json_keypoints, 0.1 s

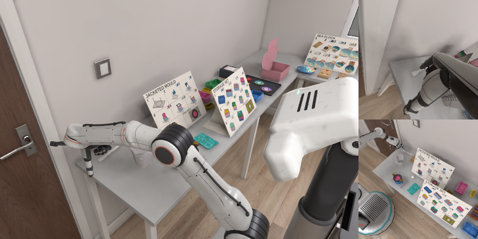R 802 23 62, 1 -2 -100, 59 -80 2, 99, tips 22 -15 175, 21 148 176, 9 62 106, -14 57 93, -30 55 84. Base. Camera -30 474 879, 50 -66 -56, -80 -61 1
{"arm": {"points": [801.2, 26.2, 182.2, 767.1, 71.1, 60.8, 837.5, -24.3, 63.6], "thumb": [21.8, -14.9, 175.2], "index": [21.4, 148.2, 176.3], "middle": [8.9, 61.8, 105.5], "ring": [-14.1, 56.7, 93.4], "little": [-30.5, 55.3, 84.1]}, "base": [0.0, 0.0, 0.000]}

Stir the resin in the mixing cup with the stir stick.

{"arm": {"points": [802.7, 23.4, 182.1, 770.2, 64.3, 60.9, 837.2, -23.2, 63.5], "thumb": [21.8, -4.9, 177.2], "index": [21.4, 143.2, 178.3], "middle": [8.9, 62.0, 105.6], "ring": [-14.2, 56.4, 92.8], "little": [-30.4, 55.7, 85.0]}}
